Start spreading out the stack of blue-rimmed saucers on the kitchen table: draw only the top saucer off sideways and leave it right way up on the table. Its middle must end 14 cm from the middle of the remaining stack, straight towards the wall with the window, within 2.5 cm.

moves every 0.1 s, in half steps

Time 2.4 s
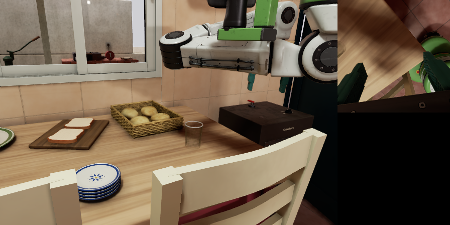C518 R584540439497600504599503489094e508507425

hold
R501494499
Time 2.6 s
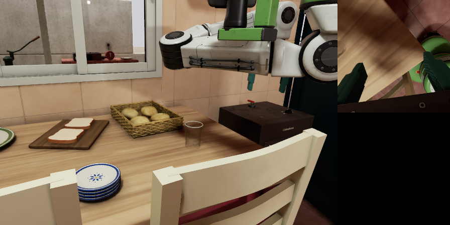C518 R584540439497600504599503489094e508507425

R500480500e500480500
R500464500e500464500
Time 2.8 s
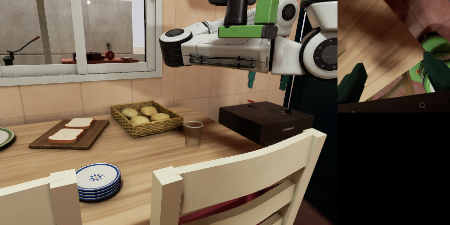C518 R584537439497600504599503489094e508506425

R500452500e500454500
R500450500e501452501
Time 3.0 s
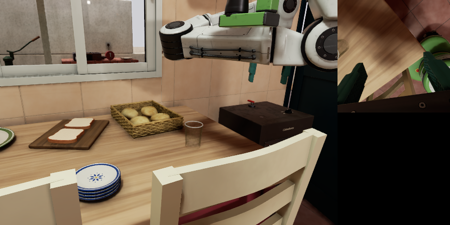C518 R584531439497600504599503489094e508500425

R500452500e500454500
R501464499e500460500
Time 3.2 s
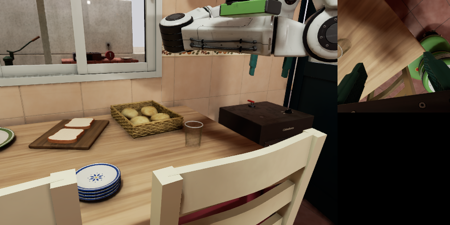C518 R584526439497600504599503489094e508495425

R501480499
R500494500
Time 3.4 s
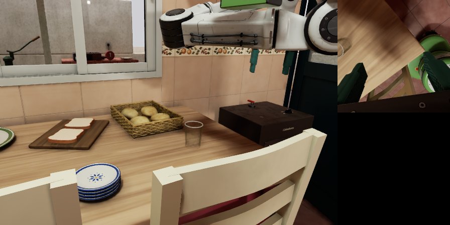C518 R584525438497600504599503489094e508492425

hold
hold
hold
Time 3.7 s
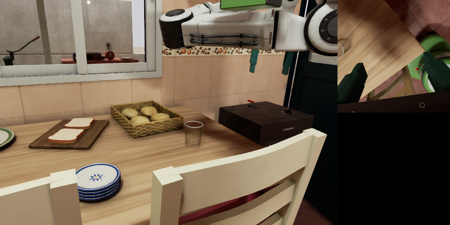C518 R584525439497600504599503489094e508493425

R499500501500500500460
R490502504501498501460e492492486
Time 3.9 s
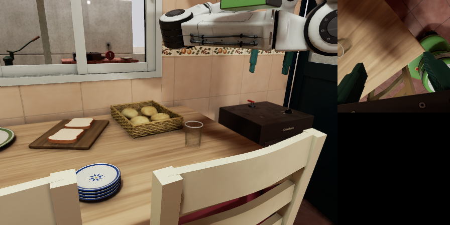C518 R583525439497600504599503489094e508493425

R479506507504496501460e481484463
R459512512508494503500e471476433
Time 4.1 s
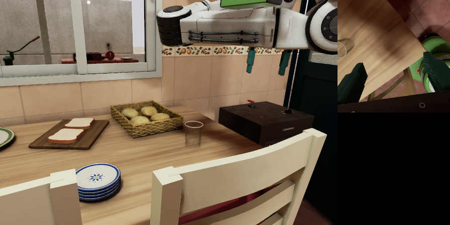C518 R580526440496600506599504491090e506491421

R442520518510490504500e464468409
R421526522513486507460e465472389
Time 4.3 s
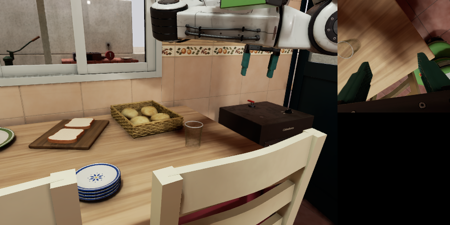C518 R573529442494599510600507495072e502488412

R405530520514484509460e468528389
R394534514514482509460e479590395
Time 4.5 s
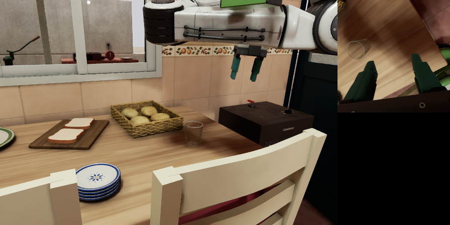C518 R562532444490598515599510502054e498490399

R391536508514478509463e489590391
R391538497511476509500e497550383
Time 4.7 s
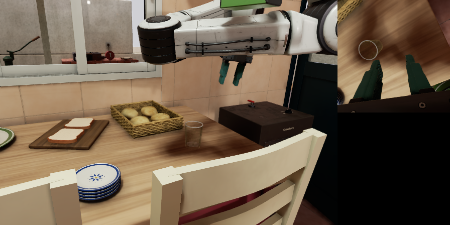C518 R550537445486597518599513511036e497500387

R390538487508478511500e504518381
R391540477504478510500e510514384
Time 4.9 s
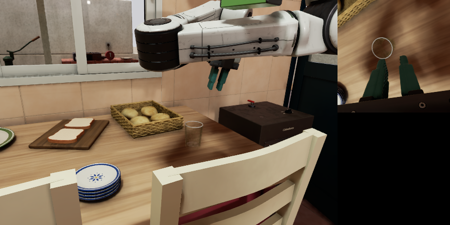C518 R538541443480596519597516519021e497502374

R396540467501476510500e516504396
R400540458497476508500e518496404
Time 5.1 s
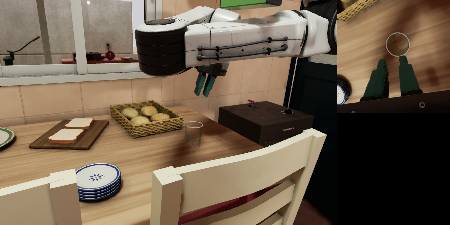C518 R527546439475595517594519528021e499503362

R402540451494476508500
R405542442490474510500
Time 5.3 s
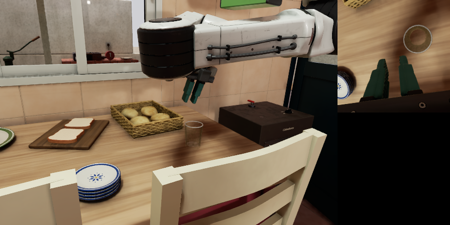C518 R516550434471595512590523536021e501503353

R410542437487474510500
R413542431484476510500
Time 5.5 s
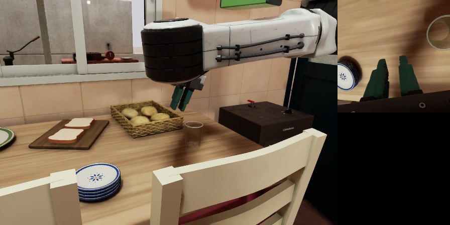C518 R506555426467594504586528543021e503504346

R418544427481476510500e520512458
R420544424479474510500e517518466
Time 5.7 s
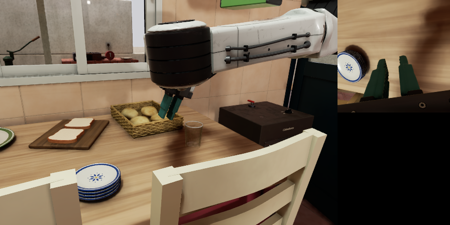C518 R497560418464593494580534549021e506505341

R426544424479474510500
R430544426479478510500
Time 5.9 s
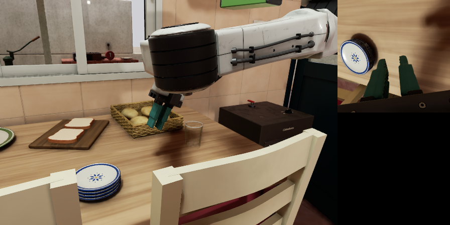C518 R489565410462591483574541553021e507506338

R434542430480482508500
R443538436483486508500
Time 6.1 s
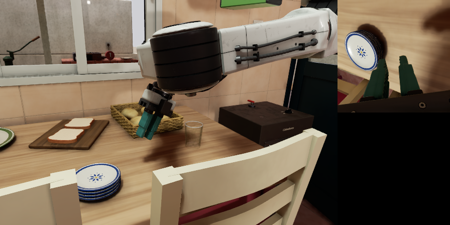C518 R482570402461588474570547554021e508506336

R450534443487490507500
R460528456491492503500e503488492
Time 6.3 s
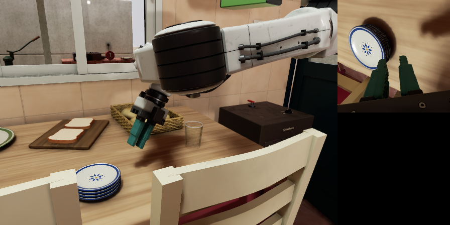C518 R477574396460586469567550555021e509506335

R468522467496496501500
R479516479
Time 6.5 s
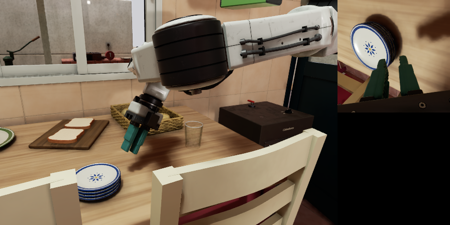C518 R474576393460586467566552555021e509504334

R489512486
R494504494
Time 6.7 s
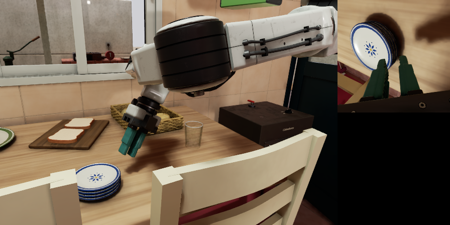C518 R473577392460586467566551555021e510505333

R499500499
hold
hold
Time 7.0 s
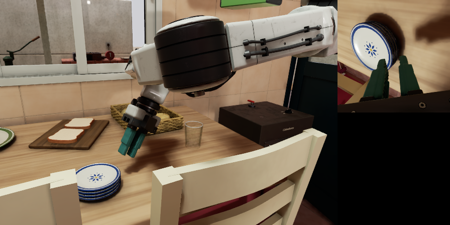C518 R473577392460586467566551555021e510505332

R496506499
R489512494
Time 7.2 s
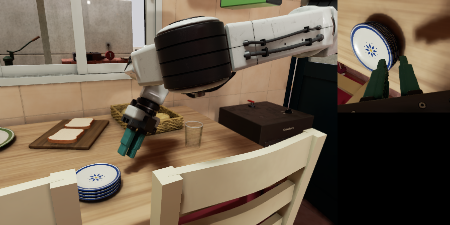C518 R472578392460586467566551555021e510505332

R482520490
R478528488
